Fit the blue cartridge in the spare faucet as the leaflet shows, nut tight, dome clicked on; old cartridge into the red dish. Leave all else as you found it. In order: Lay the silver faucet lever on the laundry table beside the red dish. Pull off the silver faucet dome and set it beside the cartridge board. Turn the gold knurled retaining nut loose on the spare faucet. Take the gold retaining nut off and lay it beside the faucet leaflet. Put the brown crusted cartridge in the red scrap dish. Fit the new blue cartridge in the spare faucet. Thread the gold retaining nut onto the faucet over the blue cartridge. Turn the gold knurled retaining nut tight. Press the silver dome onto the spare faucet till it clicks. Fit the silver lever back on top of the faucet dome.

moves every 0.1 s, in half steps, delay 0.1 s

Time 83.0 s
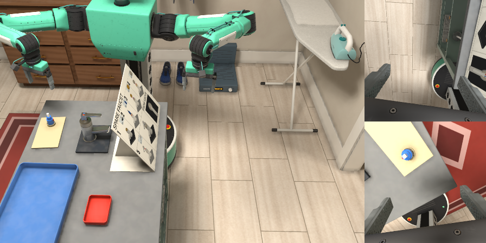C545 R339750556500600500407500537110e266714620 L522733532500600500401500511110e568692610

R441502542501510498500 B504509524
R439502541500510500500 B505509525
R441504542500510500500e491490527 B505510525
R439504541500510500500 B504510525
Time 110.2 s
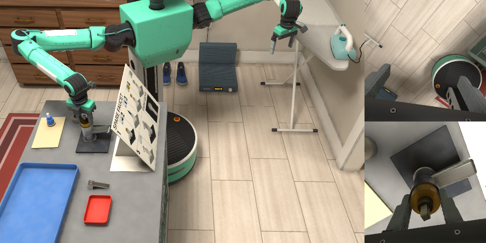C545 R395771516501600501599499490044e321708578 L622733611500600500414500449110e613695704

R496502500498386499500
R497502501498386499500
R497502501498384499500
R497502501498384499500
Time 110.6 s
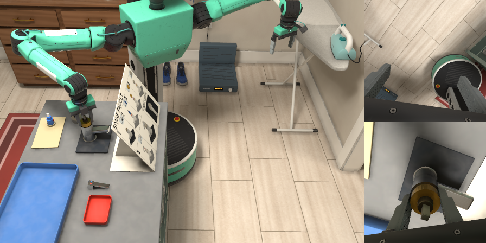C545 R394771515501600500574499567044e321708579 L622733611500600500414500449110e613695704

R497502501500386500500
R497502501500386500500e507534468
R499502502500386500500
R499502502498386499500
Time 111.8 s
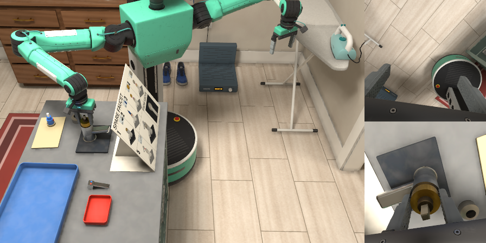C545 R395771515500600500400500492044e321709578 L623733611500600500414500449110e613695704

R496504504500392500500
R496504504501432498500
R496504504501474498500
hold
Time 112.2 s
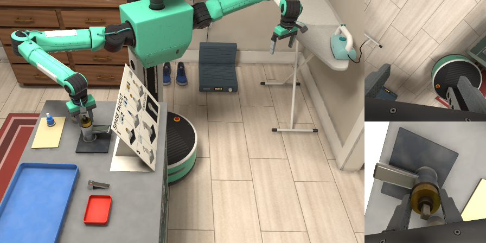C545 R395771515501600500417500444044e321709578 L623733611500600500414500449110e613695704

hold
R496504504501500498510
hold
hold
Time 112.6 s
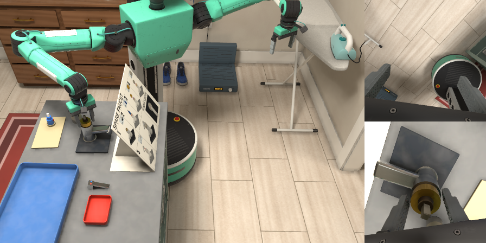C545 R395771515501600500418501443054e320709579 L623733611500600500414500449110e613695704

hold
R496504500500508500500
R496504500500546500500
R497502501500588500500
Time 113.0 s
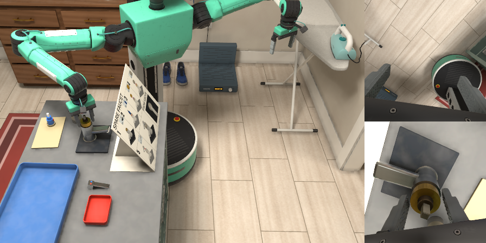C545 R395771515501600500411501455054e320709579 L623733611500600500414500449110e613695704

R496502503502610501500
R496504503502614501500e507530468
R495504502501614498500
R496502500500614500500
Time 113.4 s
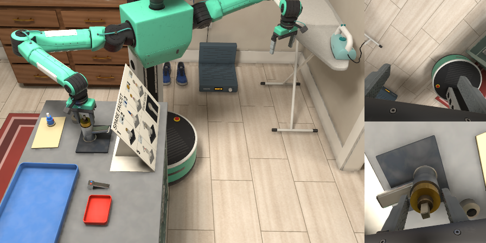C545 R395771515501600500406501534054e320709579 L623733611500600500414500449110e613695704

R496504500500614500500
R497504501500614500500
R495504502501614498500
R495502502501614498500e508530470
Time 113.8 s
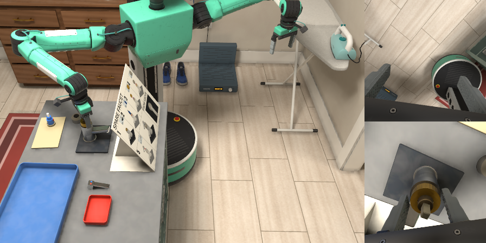C545 R395771515501600500462500592054e321708578 L623733611500600500414500449110e613695704

R495502502500614500500
R497504501500612500500
R497504501500612500500
R497504501500614500500
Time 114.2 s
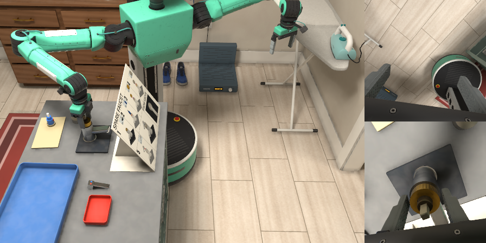C545 R395771515501600500542500591054e320709578 L623733611500600500414500449110e613695704

R495504502500614500500
R495504502501614498500
R495502502501614498500
R496502500502614501500
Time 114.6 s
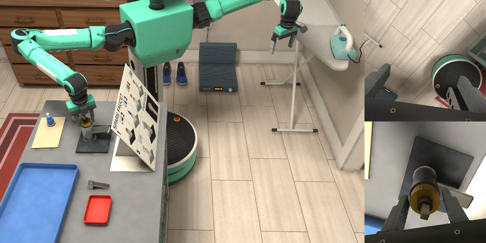C545 R395771515501600500596499529054e321707579 L623733611500600500414500449110e613695704

R497504501502614501500
R497504501500614500500e511534465
R495504502500614500500
R495502502500612500500
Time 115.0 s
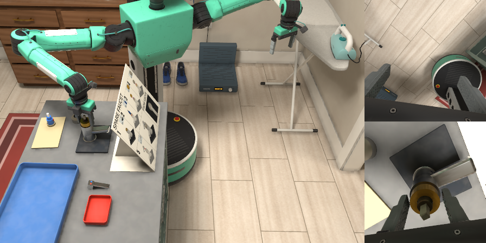C545 R395771515501600500580499440054e321708578 L623733611500600500414500449110e613695704

R495504502500614500500
R497504501500606500500
R497504501501568498500
hold
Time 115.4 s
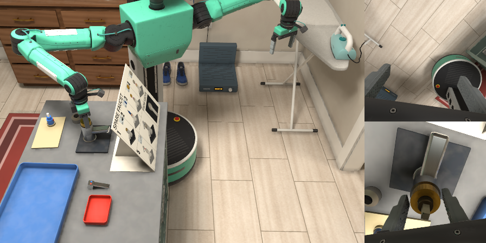C545 R395771515501600500533499406054e321707579 L623733611500600500414500449110e613695704

hold
R495504502500500500460
R495504502500500500460
R495504502500498500460
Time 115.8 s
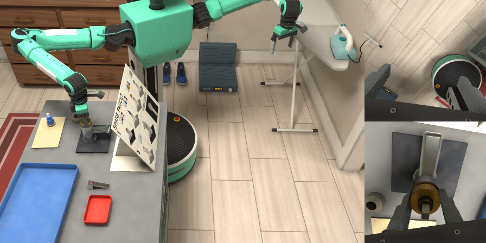C545 R395771515501600500531500405043e321707579 L623733611500600500414500449110e613695704

R495504502500498500490
R496504503500492500490
R496504503500454500490
R496504503500412500500
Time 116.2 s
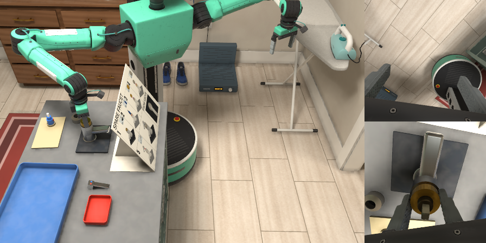C545 R395771515501600500544499410043e321707579 L623733611500600500414500449110e613695704

R495502502500390500500
R495502502500386500500
R495502502500386500500
R497502501498386499500e507538468
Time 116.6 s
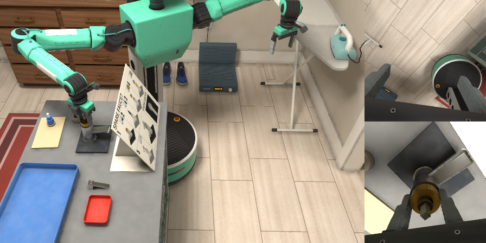C545 R395771515501600501595499470043e321707579 L623733611500600500414500449110e613695704

R497502501498386499500
R497502501498384499500
R497502501498384499500
R497502501498386499500
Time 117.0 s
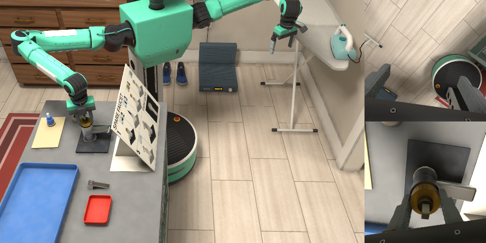C545 R394771515500600501586499550043e321709578 L622733611500600500414500449110e613695704

R497502501498386499500
R497502501498386499500
R497504501498386499500
R497504501499386497500
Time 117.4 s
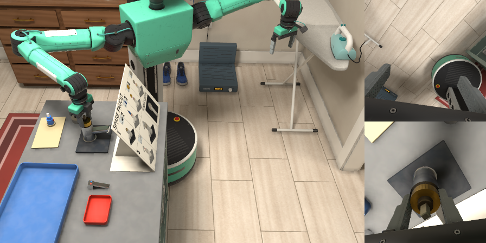C545 R394770515500600501521499598043e321708578 L623733611500600500414500449110e613695704

R497504501499386497500
R496504503499386497500
R498504504499386497500e507530472
R498504504499386497500
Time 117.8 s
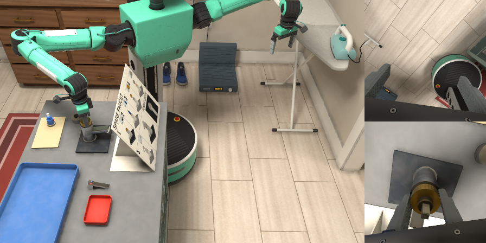C545 R394770515500600500442500582043e321709578 L623733611500600500414500449110e613695704

R498502504499384497500
R498504504499384497500
R498504504501386498500
R496504503501386498500
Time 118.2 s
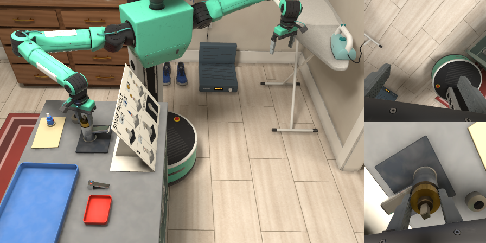C545 R395770515500600500401500512043e321709578 L623733611500600500414500449110e613695704

R496504503501386498500
R496504503501394498500
R496504503501432498500
R496504503501474498500
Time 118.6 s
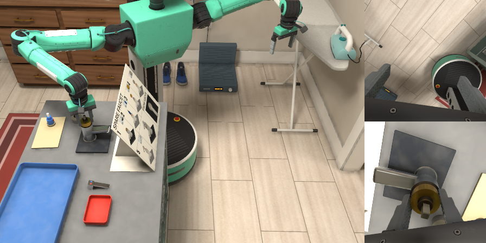C545 R395770515500600500416500445043e321709578 L623733611500600500414500449110e613695704

hold
hold
R496504503501500498510
hold
hold
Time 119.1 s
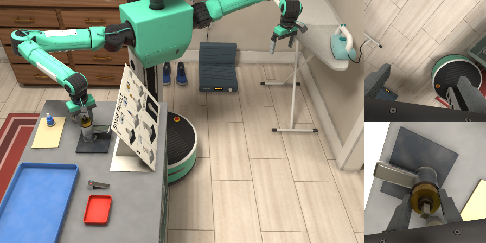C545 R395770515500600500417500444053e321709578 L623733611500600500414500449110e613695704

R495502502
R495502502500508500500
R496504500500546500500e511534465
R497504501500588500500
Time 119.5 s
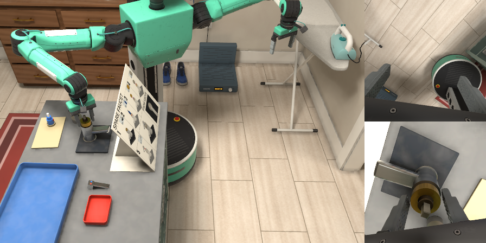C545 R395770515501600500414500449053e320709579 L623733611500600500414500449110e613695704

R497502501501608498500
R495504502501612498500
R495504502500614500500
R495502502500614500500
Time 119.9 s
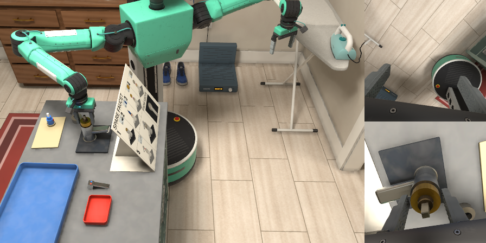C545 R395770515501600500406501534053e320709579 L623733611500600500414500449110e613695704

R497502501501614498500
R496504500501614498500
R496504500502614501500
R495504502502614501500e511534463
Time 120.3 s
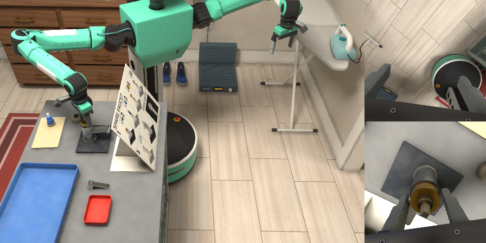C545 R395770515501600500452500588053e321708578 L623733611500600500414500449110e613695704

R496504503500614500500
R497502501498614499500
R496504503500614500500
R495504502501612498500
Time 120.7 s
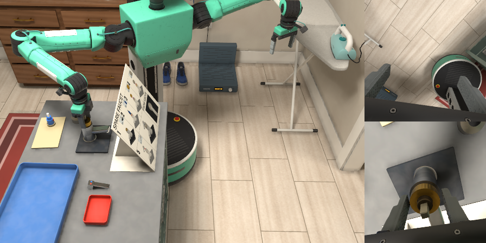C545 R395770515501600500533500594053e321709578 L623733611500600500414500449110e613695704

R496504500500612500500
R496502500500614500500
R496504503500614500500
R495504502500614500500
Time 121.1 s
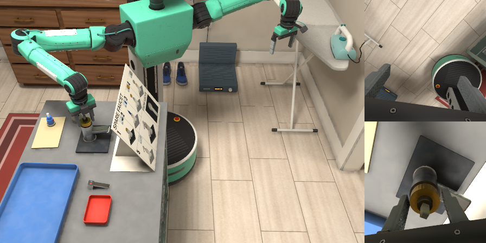C545 R395770515501600500592499539053e321707579 L623733611500600500414500449110e613695704

R495504502500614500500e510532467
R496504500501614498500
R497502501501614498500
R496502503502614501500
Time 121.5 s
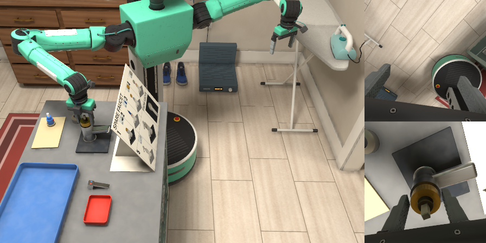C545 R395770515501600500591499458053e321708579 L623733611500600500414500449110e613695704

R496504503502612501500
R496504500500606500500
R496504500500568500500
hold
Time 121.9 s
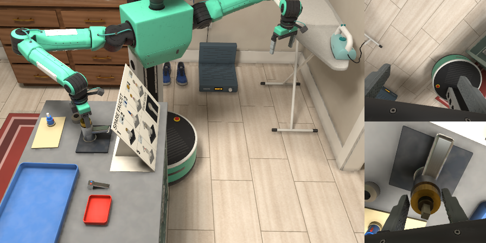C545 R395770515501600500535500406053e321707579 L623733611500600500414500449110e613695704

hold
R495504502500500500460
R495502502500500500460
R495502502500500500460
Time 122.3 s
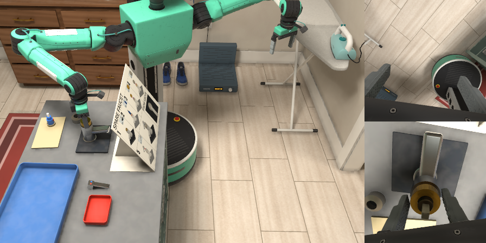C545 R395770515501600500531500405044e321707578 L623733611500600500414500449110e613695704

R495502502500500500490
R495502502500492500490
R495502502500452500490
R495502502500410500500
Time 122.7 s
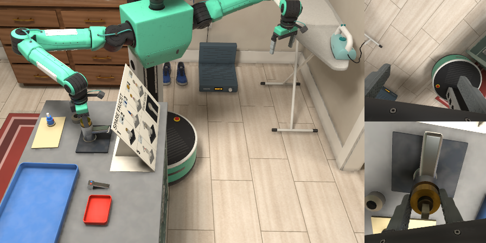C545 R395770515501600500536500407044e321707579 L623733611500600500414500449110e613695704

R495502502500390500500e507536468
R495502502500388500500
R495502502500386500500
R497502501500386500500
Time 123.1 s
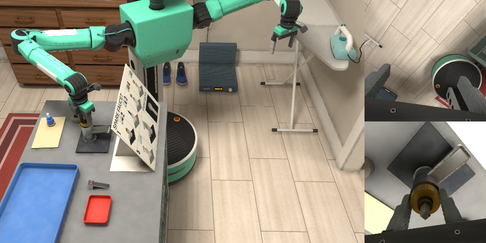C545 R395770515500600500592500460044e321708578 L623733611500600500414500449110e613695704

R497502501498386499500
R497502501499386497500
R497502501501384498500
R497502501500384500500
